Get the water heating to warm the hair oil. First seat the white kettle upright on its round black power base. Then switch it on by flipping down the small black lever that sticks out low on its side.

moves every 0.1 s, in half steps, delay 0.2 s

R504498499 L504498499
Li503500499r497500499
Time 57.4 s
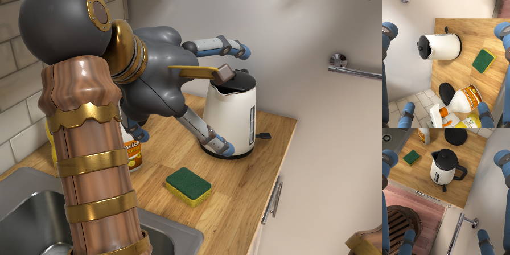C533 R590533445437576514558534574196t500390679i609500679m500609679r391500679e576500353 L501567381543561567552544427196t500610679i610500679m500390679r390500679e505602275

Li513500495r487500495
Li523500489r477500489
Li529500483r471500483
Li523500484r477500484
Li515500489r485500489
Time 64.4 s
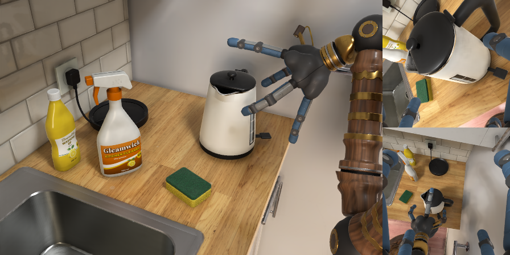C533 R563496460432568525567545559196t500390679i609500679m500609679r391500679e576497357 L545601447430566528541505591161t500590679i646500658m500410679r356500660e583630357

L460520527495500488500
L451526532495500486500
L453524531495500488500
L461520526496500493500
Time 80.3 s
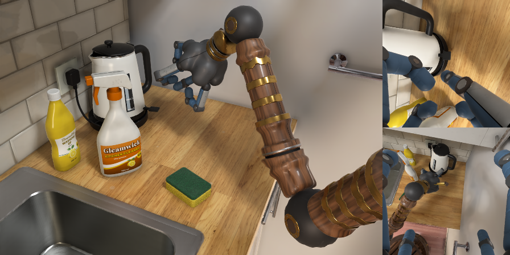C533 R563496460432568525567545559196t500390679i609500679m500609679r391500679e576497357 L493608470450574544581523554015t500500679i534500632m500466632r466500632e562624368

L461538531
L456544535
L458544534
L469540525
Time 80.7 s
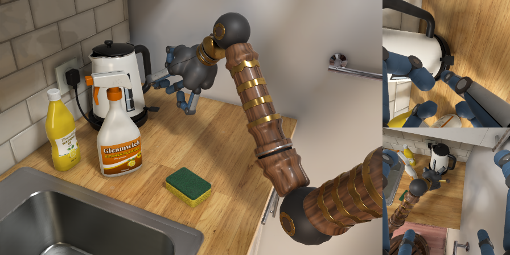C533 R563496460432568525567545559196t500390679i609500679m500609679r391500679e576497357 L486615476450575544581523554015t500500679i534500632m500466632r466500632e559623370

L480538517
L491532508
L500526500
L503520497
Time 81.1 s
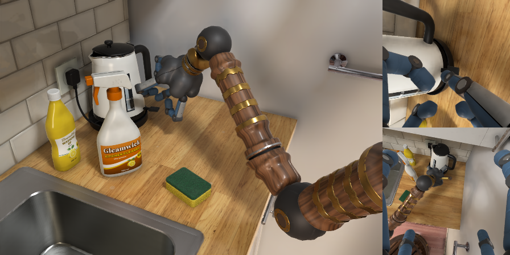C533 R563496460432568525567545559196t500390679i609500679m500609679r391500679e576497357 L479625481450575544581523554015t500500679i534500632m500466632r466500632e557622370

L504516499
L503514500
L503514500
L502518499
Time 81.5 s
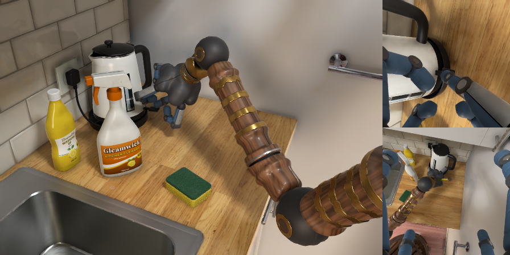C533 R563496459432568525567545559196t500390679i609500679m500609679r391500679e576497357 L479629481450574544581523554014t500499678i534500632m500466632r466500632e558624368

L502516499
L502518499t500503501
L502518499
Lt500506503
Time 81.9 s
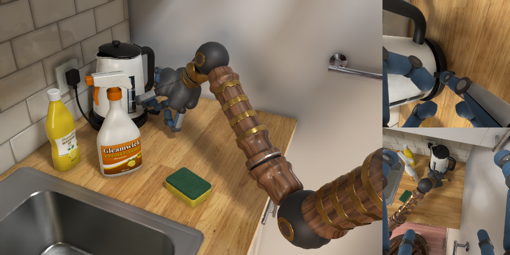C533 R563496459432568525567545559196t500390679i609500679m500609679r391500679e576497357 L479632481450574544581523554011t500497677i534500632m500466632r466500632e559624367

hold
L497508500
Lt500508505
Lt500509505
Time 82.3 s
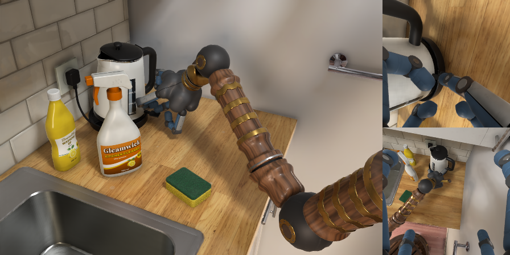C533 R563496459432568525567545559196t500390679i609500679m500609679r391500679e576497357 L479633481449574545581523554010t500495675i534500632m500466632r466500632e559625366

L497512500t500511506
L497516500t500512506
L499518498t500513507
L499520498
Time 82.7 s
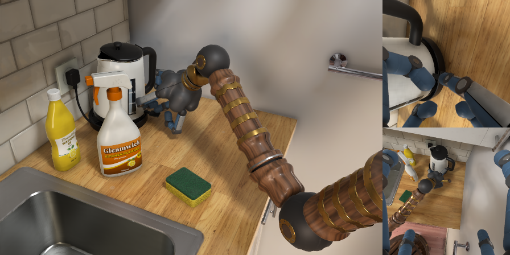C533 R563496459432568525567545559196t500390679i609500679m500609679r391500679e576497357 L479633481449574545581523554010t500495676i534500632m500466632r466500632e559625366

hold
Lt500512506
L496512498
hold
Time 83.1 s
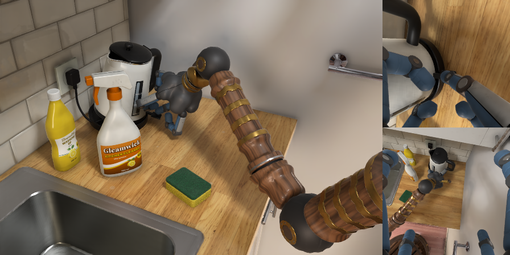C533 R563496459432568525567545559196t500390679i609500679m500609679r391500679e576497357 L479635481449574545581523554015t500501679i534500632m500466632r466500632e559625366

Lt500507503
Lt500504502
hold
hold
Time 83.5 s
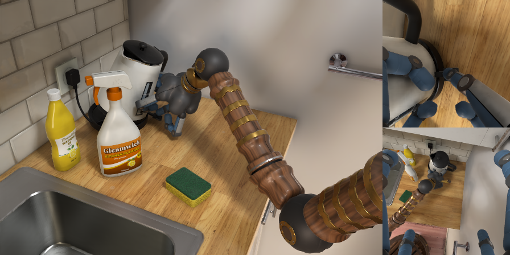C533 R563496460432568525567545559196t500390679i609500679m500609679r391500679e576497357 L479635481450574545581523554021t500506682i534500632m500466632r466500632e559625366

Lt500501500
Lt500499500
L499504498t500498499
L499500498t500498499
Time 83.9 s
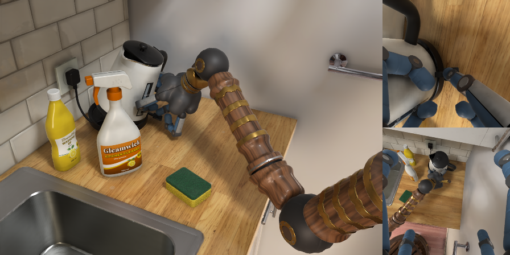C533 R563496459432568525567545559196t500390679i609500679m500609679r391500679e576497357 L479635481450574545581523554020t500505681i534500632m500466632r466500632e559625366

L497498497t500501500
L497498497t500499499
L497500497
L497502497t500501501
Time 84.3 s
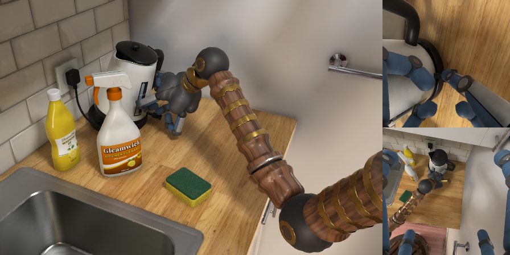C533 R563496460432568525567545559196t500390679i609500679m500609679r391500679e576497357 L479634481450574545581523554015t500501679i534500632m500466632r466500632e559625366

L497498497
L497492497t500504503
L497490497t500505503
L499486498
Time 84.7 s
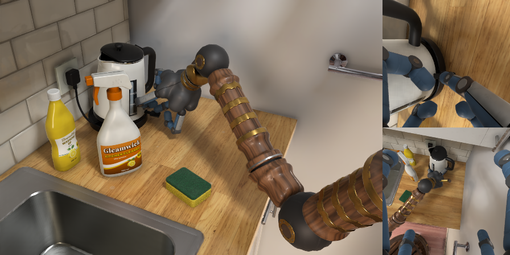C533 R563496460432568525567545559196t500390679i609500679m500609679r391500679e576497357 L479633481450574545581523554012t500498677i534500632m500466632r466500632e559624367

L500484500t500504502
L502484499t500505502
L502486499502498499500
L503488500503494495500
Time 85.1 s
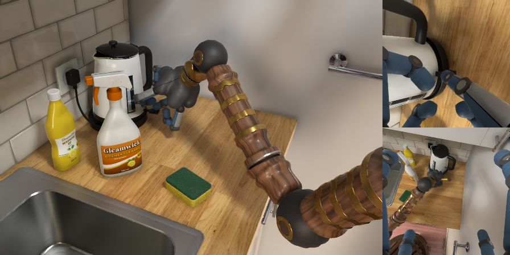C533 R563496460432568525567545559196t500390679i609500679m500609679r391500679e576497357 L478630481450574544581523554015t500501679i534500632m500466632r466500632e558624368

L504490499506490489500t500501500
L506490498509484486500t500498499
L505490496512480484500t500496498
L503490497514478483500
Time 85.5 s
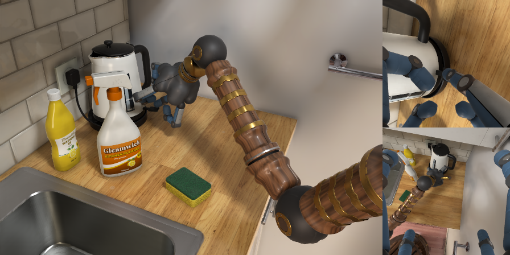C533 R563496460432568525567545559196t500390679i609500679m500609679r391500679e576497357 L478628481451576544579516559018t500504680i534500632m500466632r466500632e558623370

L503490497514478483500
L505490496513478481500
L506492498511480482500
L506492498511484485500
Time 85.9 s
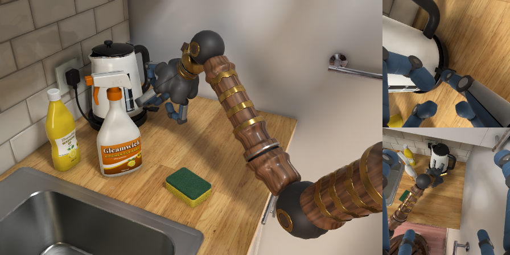C533 R563496460432568525567545559196t500390679i609500679m500609679r391500679e576497357 L478626480454577544568499573015t500501679i534500632m500466632r466500632e559621372

L503492497509488489500
L503494497505490493500
L504496499502494496500
L503496500502498499500
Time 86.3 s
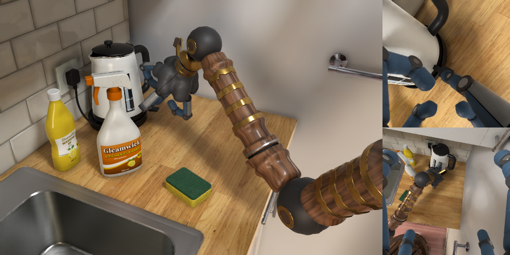C533 R563496460432568525567545559196t500390679i609500679m500609679r391500679e576497357 L479625480457579545559486580015t500500679i534500632m500466632r466500632e559621373

hold
hold
L504506502
L504516505
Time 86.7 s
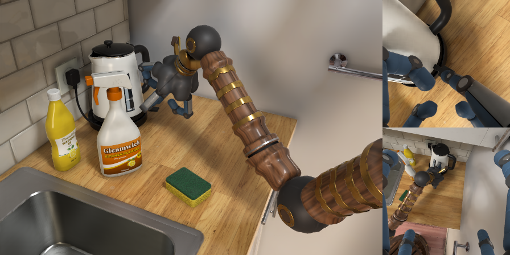C533 R563496460432568525567545559196t500390679i609500679m500609679r391500679e576497357 L479625480458579545557485581015t500500679i534500632m500466632r466500632e559621373

L504518505
L503514503
L503512500
L504510499
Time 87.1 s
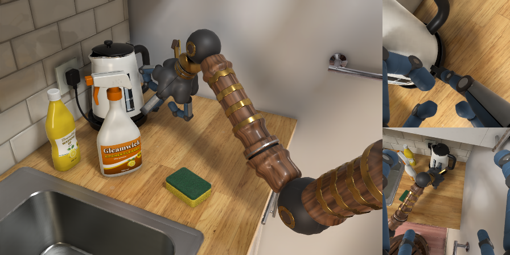C533 R563496460432568525567545559196t500390679i609500679m500609679r391500679e576497357 L479628481458579545557485581015t500500679i534500632m500466632r466500632e560621373

L503512497
L502514499
L502516499
L502516499
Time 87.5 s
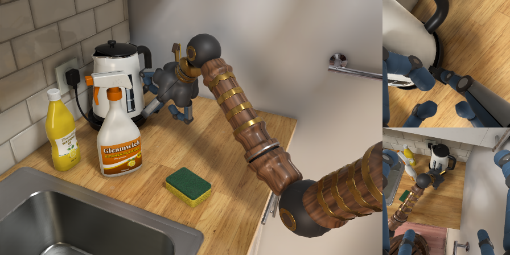C533 R563496459432568525567545559196t500390679i609500679m500609679r391500679e576497357 L479631481458579545557485581015t500500679i534500632m500466632r466500632e560622371

L500518500
L500522500
L499524498
L499528498t500503502
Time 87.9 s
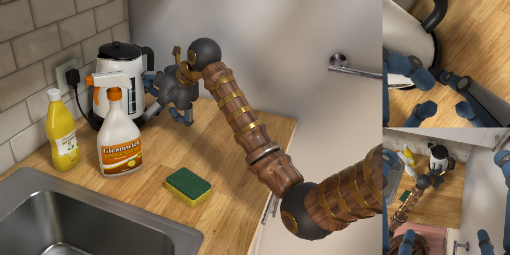C533 R563496459431568525567545559196t500390679i609500679m500609679r391500679e576497357 L480632481457578545557484581013t500498677i535500632m500466632r466500632e560623370

hold
L497508497
Lt500504502
L499508498
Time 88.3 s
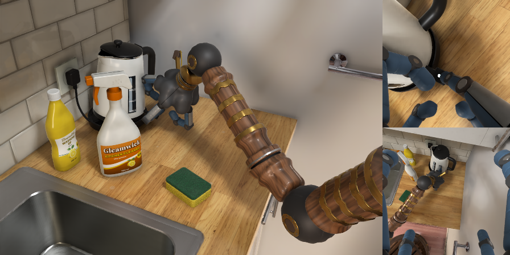C533 R563496460432568525567545559196t500390679i609500679m500609679r391500679e576497357 L480635481457578545557485581013t500498678i535500632m500466632r465500632e561623370

hold
L500500500
L499492498
L500486500t500503502
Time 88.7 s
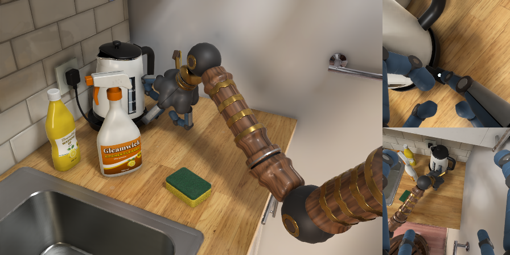C533 R563496459432568525567545559196t500390679i609500679m500609679r391500679e576497357 L480635481457578545557485581014t500499678i535500632m500466632r465500632e561623370

L500482500t500503502
L504480499
L507476496
L516464491t500499499
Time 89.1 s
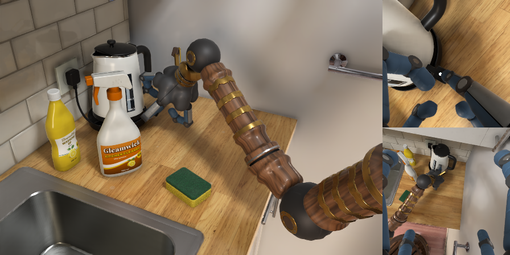C533 R563496460432568525567545559196t500390679i609500679m500609679r391500679e576497357 L479632481458579545557485581017t500502680i535500632m500466632r465500632e560622371

L528452484t500497498
L542446466
L552444450
L555446444
